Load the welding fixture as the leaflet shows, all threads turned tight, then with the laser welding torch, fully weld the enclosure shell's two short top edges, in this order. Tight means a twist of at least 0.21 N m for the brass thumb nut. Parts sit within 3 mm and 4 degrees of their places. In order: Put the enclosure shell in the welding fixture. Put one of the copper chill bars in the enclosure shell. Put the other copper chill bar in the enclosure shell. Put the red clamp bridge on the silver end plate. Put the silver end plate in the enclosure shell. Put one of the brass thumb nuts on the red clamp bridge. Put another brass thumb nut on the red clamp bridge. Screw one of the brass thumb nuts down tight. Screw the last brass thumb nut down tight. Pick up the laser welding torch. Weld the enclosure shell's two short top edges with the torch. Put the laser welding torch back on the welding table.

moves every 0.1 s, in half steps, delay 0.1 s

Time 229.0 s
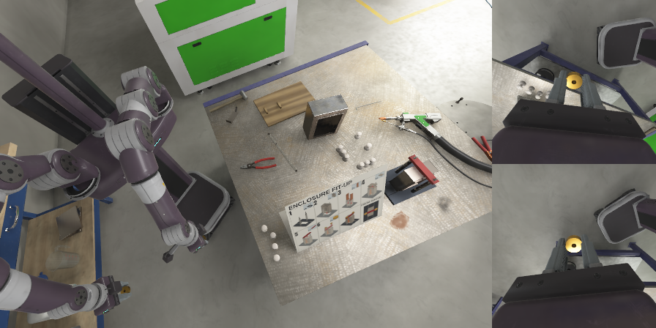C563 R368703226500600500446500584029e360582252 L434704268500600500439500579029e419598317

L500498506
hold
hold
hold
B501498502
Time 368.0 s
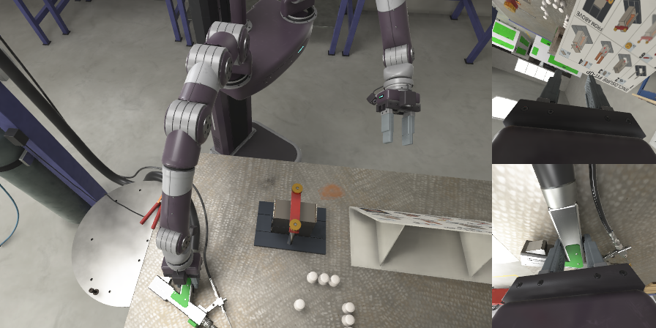C559 R452732290499596474600500496038e464631358 L591665363492542409597524502046e572591458

hold
R502494504
R501498502499502498500
R501502502
R499504503498502496500
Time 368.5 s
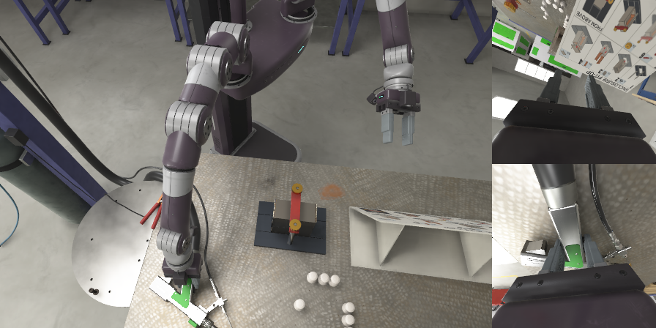C559 R452733290500597474600499496038e464631358 L591665363492542409597524502046e572591458

R500504504
R499500503
R499498503499504498500
R502498504
hold
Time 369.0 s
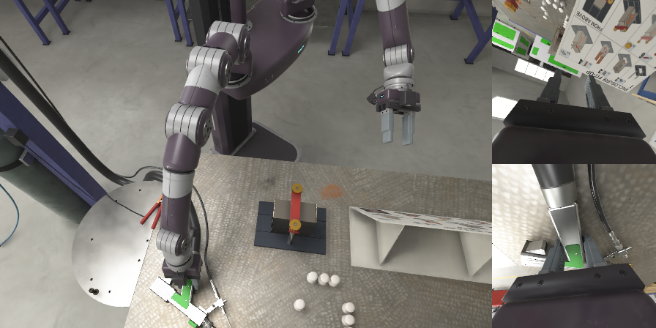C559 R452734290501596473600498495038e464634358 L591665363492542409597524502046e572591458

hold
R499492503498500501500
hold
hold
hold
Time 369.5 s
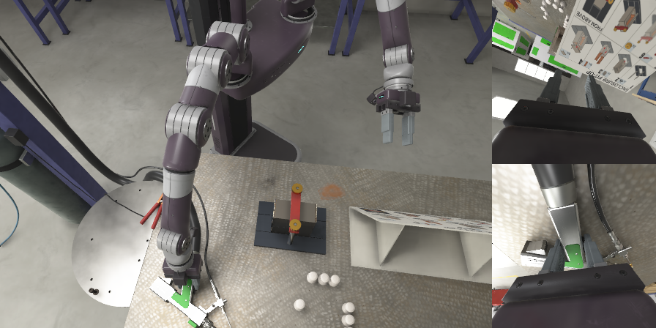C559 R452735290500596473600499495038e464633358 L591665363492542409597524502046e572591458

hold
R501496502500502500518
hold
hold
hold
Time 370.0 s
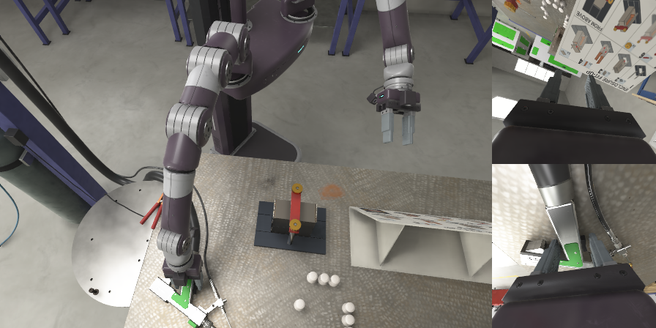C559 R452734290500596473600499494056e464634358 L591665363492542409597524502046e572591458

R500500504501500497500
R501494506
R500484509501500497500
R500466513501500497500
R499448516
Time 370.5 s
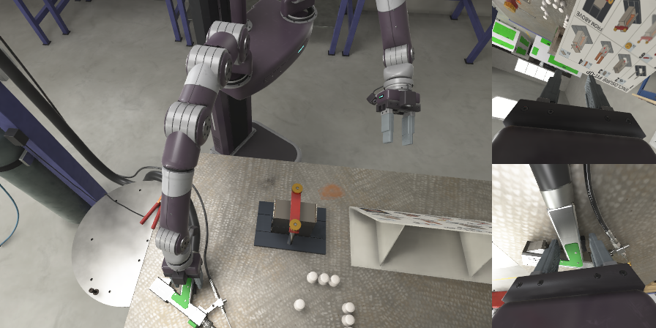C559 R452733291501596473600497494056e464632358 L591665363492542409597524502046e572591458

R501432520
R500422522
R500410522
R501406524
R500410522
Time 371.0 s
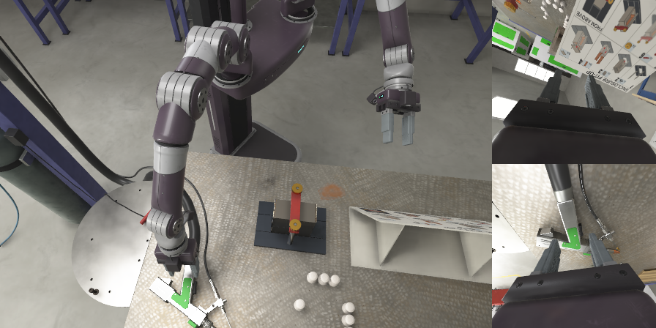C559 R452711296502596473600497494056e464611364 L591665363492542409597524502046e572591458

R501422520
R501442515
R500464509
hold
R499494503
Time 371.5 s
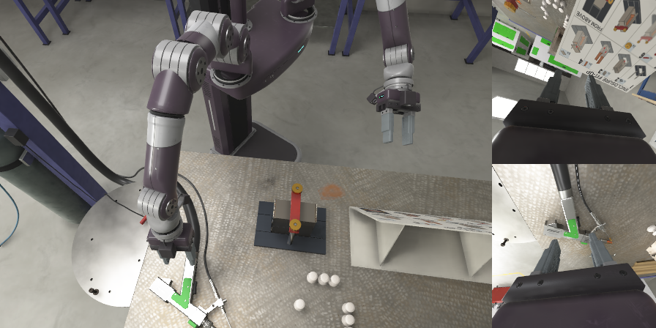C559 R452699299502596473600496494056e465601368 L591665363492542409597524502046e572591458

hold
hold
hold
hold
hold
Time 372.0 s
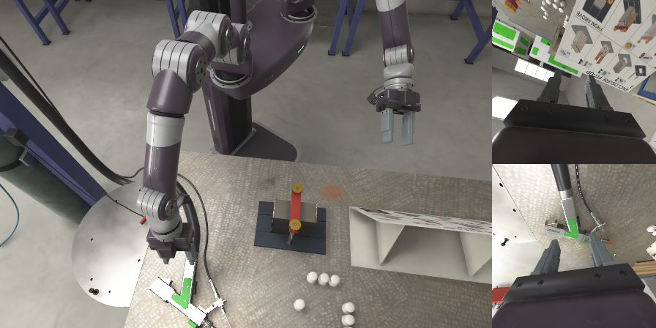C559 R452699299502596474600496494056e465601368 L591665363492542409597524502046e572591458

hold
hold
hold
hold
hold
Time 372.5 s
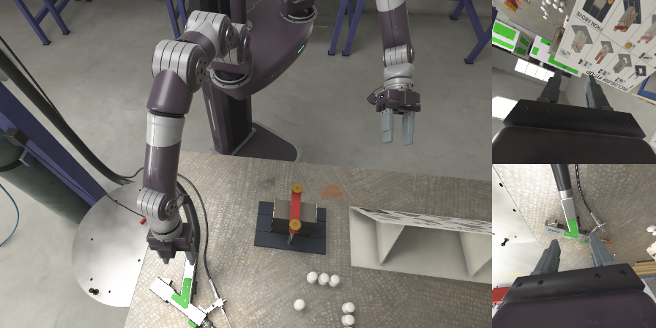C559 R452699299502596474600496494056e465601368 L591665363492542409597524502046e572591458

hold
hold
hold
hold
hold
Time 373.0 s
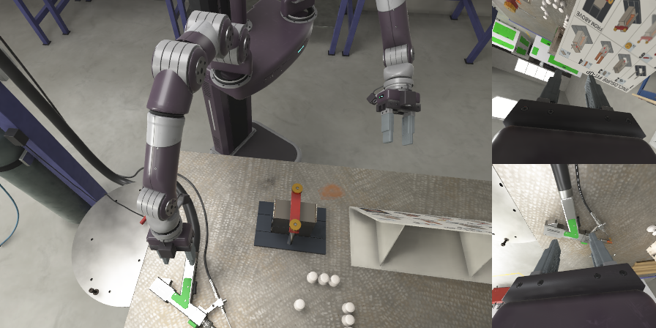C559 R452699299502596474600496494056e465601368 L591665363492542409597524502046e572591458

done
